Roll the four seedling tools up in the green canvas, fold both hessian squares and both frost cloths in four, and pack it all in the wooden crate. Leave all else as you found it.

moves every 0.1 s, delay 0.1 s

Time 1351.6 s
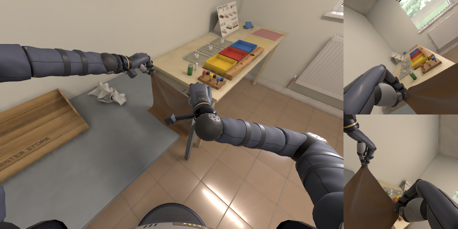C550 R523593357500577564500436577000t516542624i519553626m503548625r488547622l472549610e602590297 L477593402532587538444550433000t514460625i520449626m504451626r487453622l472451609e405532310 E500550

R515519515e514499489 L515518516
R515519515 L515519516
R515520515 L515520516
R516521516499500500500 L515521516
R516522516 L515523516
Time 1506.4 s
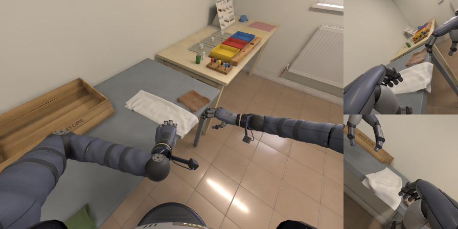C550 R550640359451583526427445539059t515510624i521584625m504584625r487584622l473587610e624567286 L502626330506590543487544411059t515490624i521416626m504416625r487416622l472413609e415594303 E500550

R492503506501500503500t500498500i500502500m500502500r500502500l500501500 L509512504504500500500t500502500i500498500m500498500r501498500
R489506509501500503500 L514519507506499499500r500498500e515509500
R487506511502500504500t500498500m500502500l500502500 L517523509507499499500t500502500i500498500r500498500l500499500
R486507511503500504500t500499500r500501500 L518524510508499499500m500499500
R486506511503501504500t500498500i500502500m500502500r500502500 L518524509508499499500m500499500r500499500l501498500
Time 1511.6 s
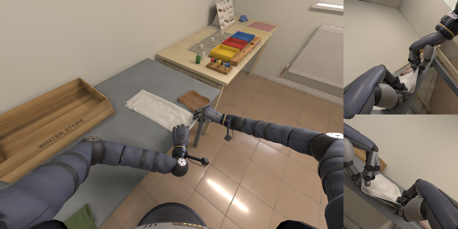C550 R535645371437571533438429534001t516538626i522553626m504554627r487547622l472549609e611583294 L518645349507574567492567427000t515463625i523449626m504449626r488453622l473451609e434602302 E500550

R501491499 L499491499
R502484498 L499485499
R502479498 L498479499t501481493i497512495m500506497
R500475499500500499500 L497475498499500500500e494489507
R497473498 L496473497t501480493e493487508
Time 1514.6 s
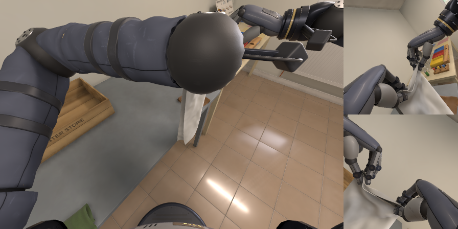C550 R538538356441574532435433535001t516538626i523553626m504554627r487547622l472549609e628519269 L520538334507582557491557419000t515463625i523448626m503450626r488453622l473451609e442528319 E500550

R507494494e505504493 L507494493e507487496
R504497497 L503497497
hold
hold
hold
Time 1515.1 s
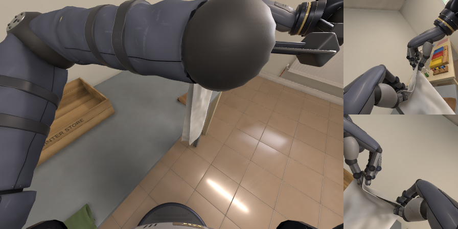C550 R540536354441574532435433535001t516538626i523553626m504554627r487547622l472549609e630520267 L522536333507582557491557419000t515463625i523448626m503450626r488453622l473451609e444524318 E500550

hold
hold
hold
hold
hold
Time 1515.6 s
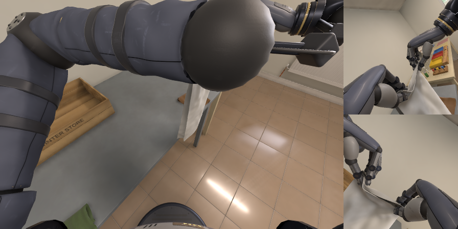C550 R540536354441574532435433535001t516538626i523553626m504554627r487547622l472549609e630520267 L522536333507582557491557419000t515463625i523448626m503450626r488453622l473451609e444524318 E500550

hold
R500500500
hold
hold
hold
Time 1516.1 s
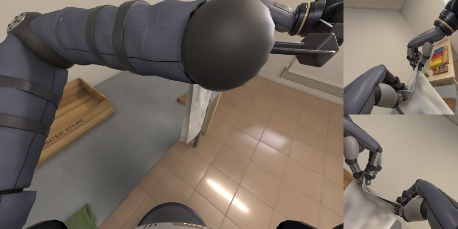C550 R540536354441574532435433535001t516538626i523553626m504554627r487547622l472549609e630520267 L522536333507582557491557419000t515463625i523448626m503450626r488453622l473451609e444524318 E500550

hold
hold
hold
hold
hold
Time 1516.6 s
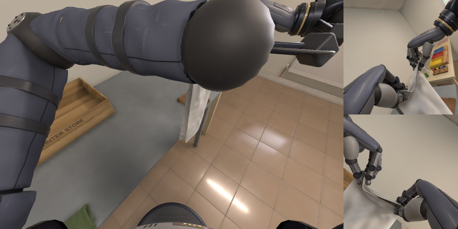C550 R540536354441574532435433535001t516538626i523553626m504554627r487547622l472549609e630520267 L522536333507582557491557419000t515463625i523448626m503450626r488453622l473451609e444524318 E500550

hold
hold
hold
hold
hold
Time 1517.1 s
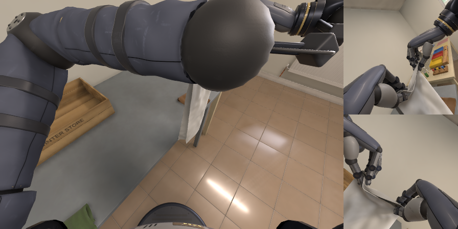C550 R540536354441574532435433535001t516538626i523553626m504554627r487547622l472549609e630520267 L522536333507582557491557419000t515463625i523448626m503450626r488453622l473451609e444524318 E500550

hold
hold
hold
hold
hold
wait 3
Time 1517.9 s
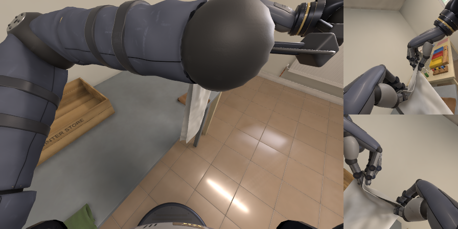C550 R540536354441574532435433535001t516538626i523553626m504554627r487547622l472549609e630520267 L522536333507582557491557419000t515463625i523448626m503450626r488453622l473451609e444524318 E500550

hold
hold
hold
hold
R501506499 L501506498e499494498
R502512498e505513500 L502512497e498490497
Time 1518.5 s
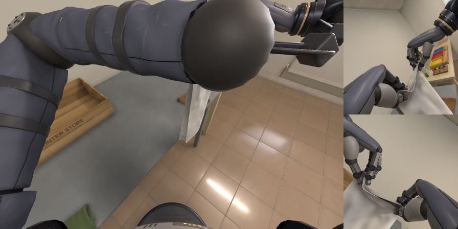C550 R540536354441574532435433535001t516538626i523553626m504554627r487547622l472549609e630520267 L522536333507582557491557419000t515463625i523448626m503450626r488453622l473451609e444524318 E500550

R503517498 L502516498e499490496
R503519499 L501519498e499493497
R501517500 L499518499e499495498
R498514501 L497514501e497495498
R492511506 L492511506e489494497
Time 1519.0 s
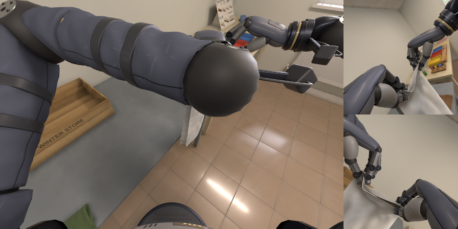C550 R541546353441574532435433535001t516538626i523553626m504554627r487547622l472549609e632527268 L523546332507582557491558419000t515463625i523448626m503450626r488453622l473451609e443520317 E500550

R486509511 L486509510e480491495
R481508515 L481508515e475490493
R480508518 L478507517e473497495
R480508518 L479507517
R481508517 L480509516
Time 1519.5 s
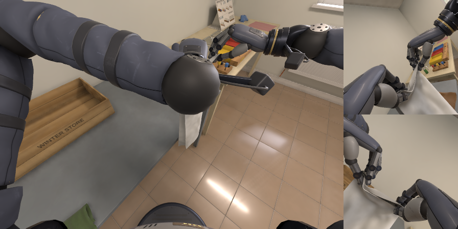C550 R533551361441574531434433535001t516538626i523553626m504554627r487547622l472549609e627526279 L514551339507582557491558419000t515463625i523448626m503450626r488453622l473451609e430518314 E500550

R481509516 L480509516
R481509516 L480509516
R481509517500500499500 L479510517
R480509518 L479510518e475508494
R479510518 L478510518e475512494
